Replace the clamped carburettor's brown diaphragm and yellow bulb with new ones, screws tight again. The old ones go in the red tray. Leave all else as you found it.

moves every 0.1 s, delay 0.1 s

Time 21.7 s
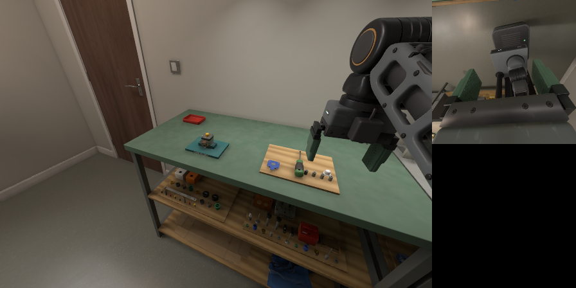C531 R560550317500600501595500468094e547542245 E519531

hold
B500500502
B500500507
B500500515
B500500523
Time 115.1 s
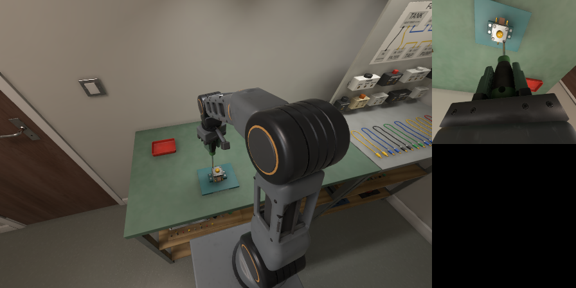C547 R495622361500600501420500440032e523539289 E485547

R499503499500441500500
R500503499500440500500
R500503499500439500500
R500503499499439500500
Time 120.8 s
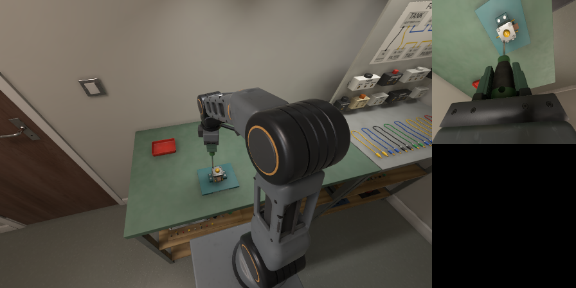C547 R495622361500600500508500400032e523539289 E485547

R501503499499439500500
R501503500499440500500
R501503499499440500500
R501503499499439500500
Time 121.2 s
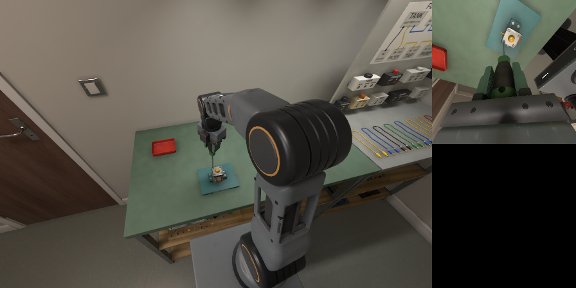C547 R495622361500600500583501444032e523539288 E485547

R501503499499439500500
R501503500499440500500
R501503500499440500500
R501503500500439500500
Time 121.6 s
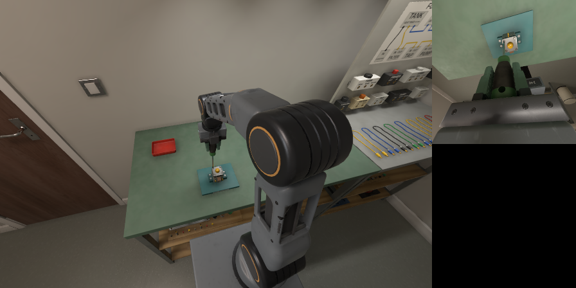C547 R496622361500600500596500529032e523539288 E485547

R501503500500439500500
R501503500500440500500
R500503501499440500500
R500503501499439500500
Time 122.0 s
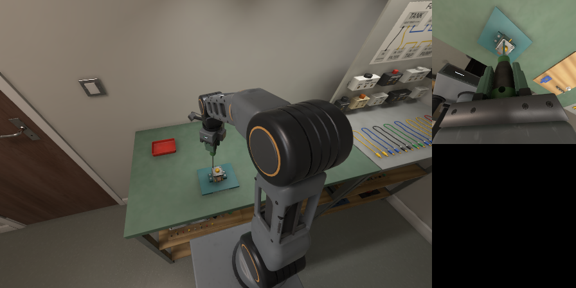C547 R496622361500600501538500593032e523539288 E485547

R500503500500439500500
R500503500500440500500
R500502500500444500500
R500500500499464500500
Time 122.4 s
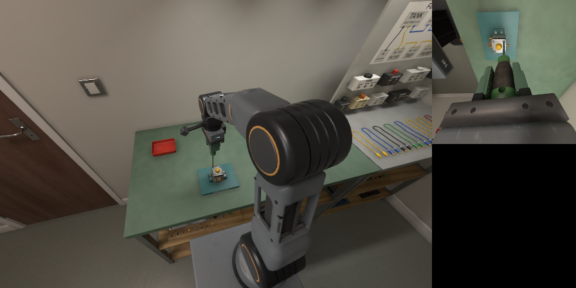C547 R496622361500600501452499588032e523539289 E485547

R500498500499490500500
R500497500500522500500
R500498499500546500500
R501499499500557500500
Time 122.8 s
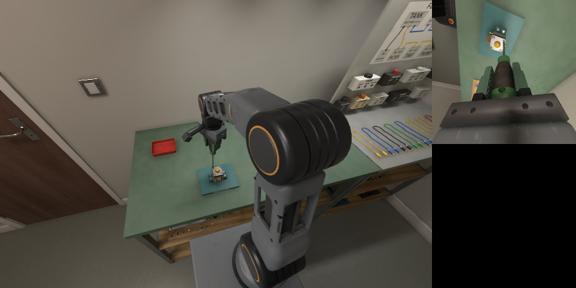C547 R496621361500600500438500579032e523539288 E485547

R501500499500559499500
R500500499500559499500
R499500499500559500500
R500499499500559500500
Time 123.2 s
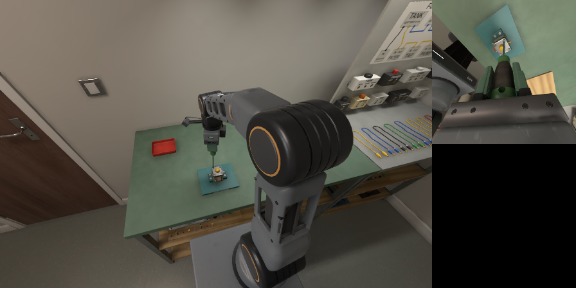C547 R496621361500600500520500598032e523539288 E485547

R500499499500560500500
R499500500500560500500
R499500500500559500500
R499500500500559500500
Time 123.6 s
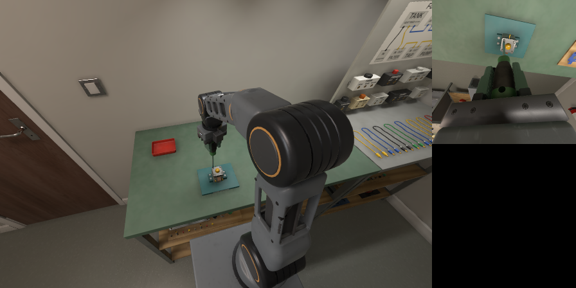C547 R496621361500600500589500546032e523539288 E485547

R499499500500560500500
R499500500500560500500
R499500500500559499500
R500500500500559499500
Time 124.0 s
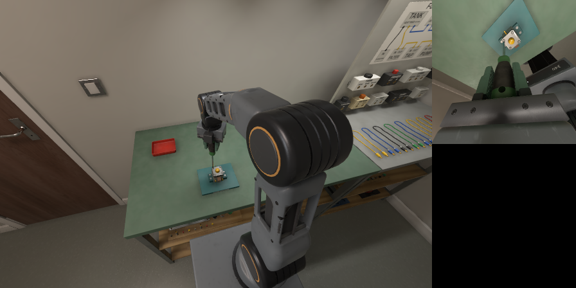C547 R495621361500600500592500460032e523539288 E485547

R500500501500559500500
R500500501500559500500
R499500501500560500500
R500500501500560499500
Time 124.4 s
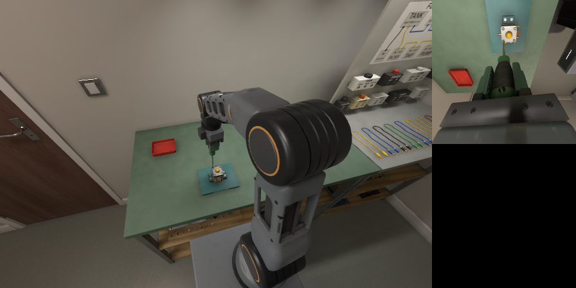C547 R495621361500600500528500404032e523539288 E485547

R500499501500559499500
R500499501501559500500
R500500500501556500500
R501503500500535500500
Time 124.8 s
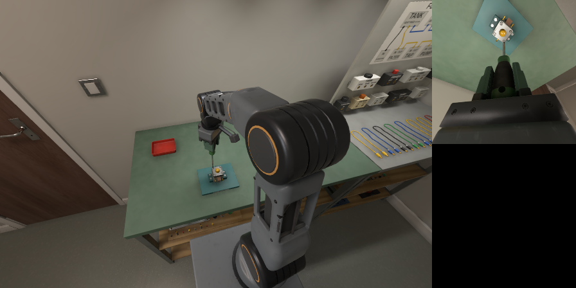C547 R495621361500600500443500418032e523539288 E485547

R501505500500512500500
R500504500
hold
hold
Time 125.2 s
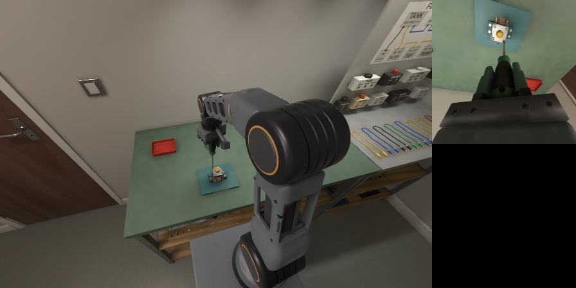C547 R495622361500600501420500440032e523539289 E485547

R500503499499476500500
R500503499499451500500
R500503499499441500500
R500503499499440500500
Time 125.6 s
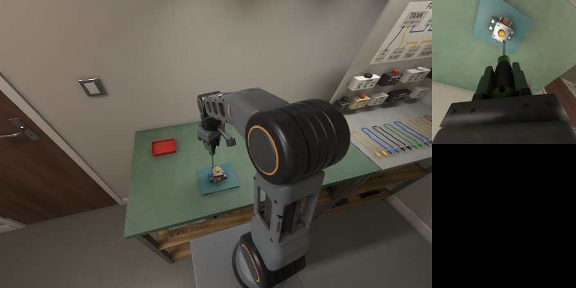C547 R495622361500600500445500416032e523539289 E485547

R500503498499440500500
R500503498500440500500
R501503498499440500500
R501503499499440500500
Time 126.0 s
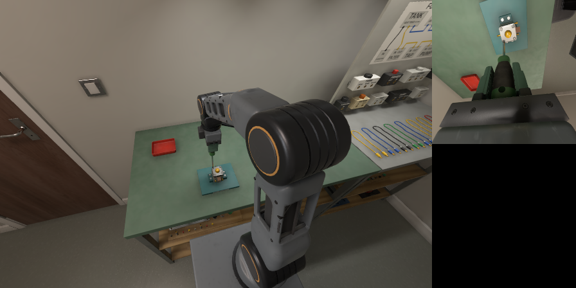C547 R495622361500600501529501404032e523539288 E485547

R501503499499440500500
R501503499499440500500
R501503499499440500500
R501503499499440500500
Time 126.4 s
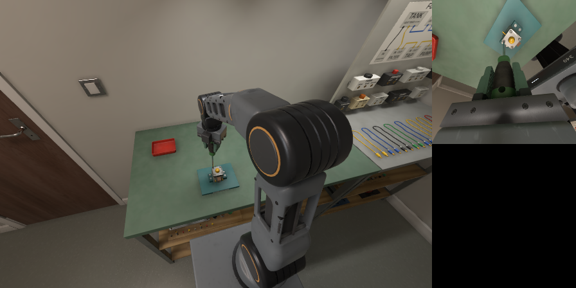C547 R495622361500600501592501462032e523539288 E485547

R501503499500440500500
R501503500499440500500
R501503500499440499500
R501503500499440500500
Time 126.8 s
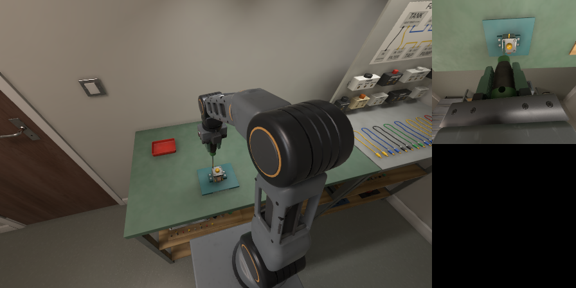C547 R496622361500600501588500547032e523539288 E485547

R501503500500439500500
R501503500500440500500
R500503501499440499500
R500503501499440499500
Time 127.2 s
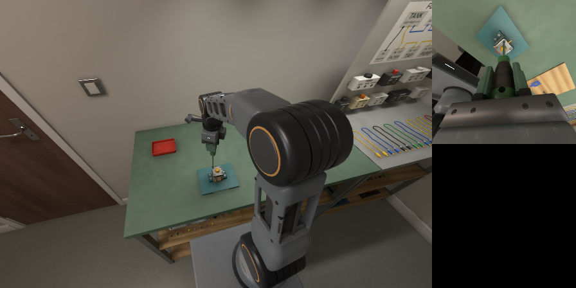C547 R496622361500600501520499598032e523539288 E485547

R500503500500440500500
R500503500500440500500
R500503500499440500500
R499503501499440500500
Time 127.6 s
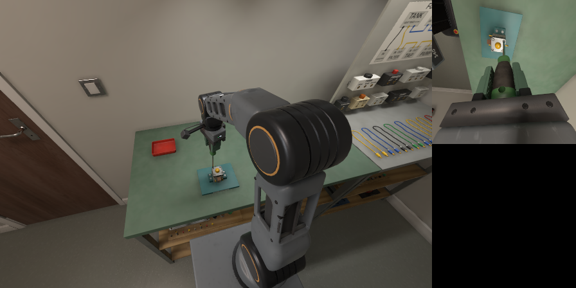C547 R496622361500600501437499578032e523539289 E485547

R499503500500440500500
R499503500500444500500
R500503500499464500500
R500503500499486500500
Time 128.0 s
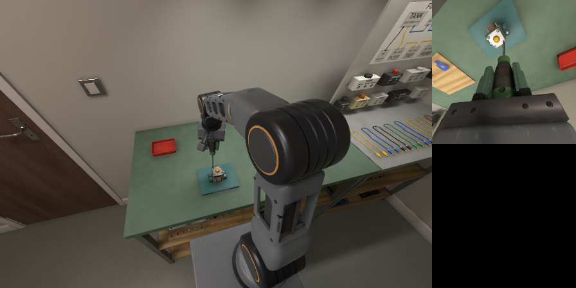C547 R496622362500600501400500504032e523539289 E485547

hold
hold
R500498499
R500493499500503500500
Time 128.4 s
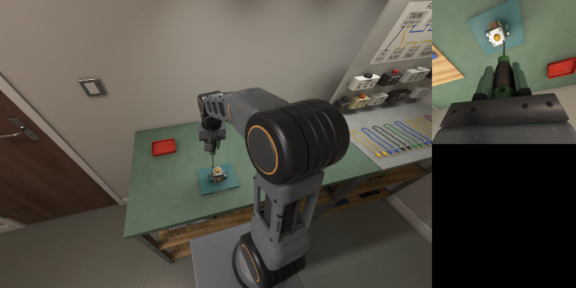C547 R495622362500600500400500492032e523539289 E485547

R501490500500524500500
R501490500500546500500
R501494500500556500500
R501498499500558500500
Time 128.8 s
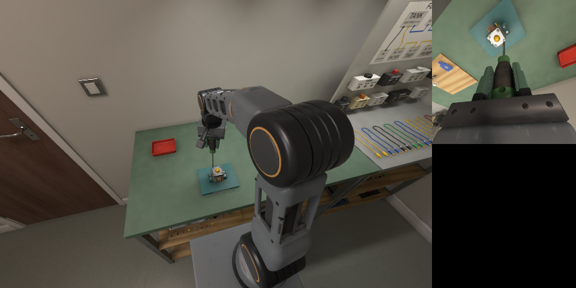C547 R496618361500600500404500526032e524539287 E485547

R501500497500559500500
R501500496500559500500
R501500496500559499500
R502500495500559499500
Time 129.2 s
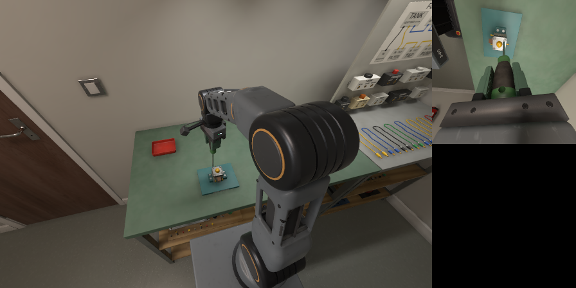C547 R496618360500600500458500591032e524538286 E485547

R502500494500559500500
R501499494500559500500
R501499494500558500500
R501500494500558500500
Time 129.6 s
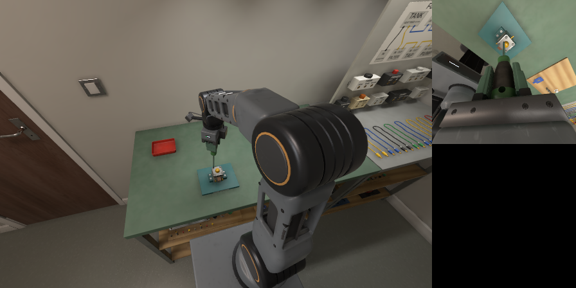C547 R497618358500600500544500590032e525538284 E485547

R501500493500559500500
R500500493500559500500
R500499494500559500500
R501499495500559500500
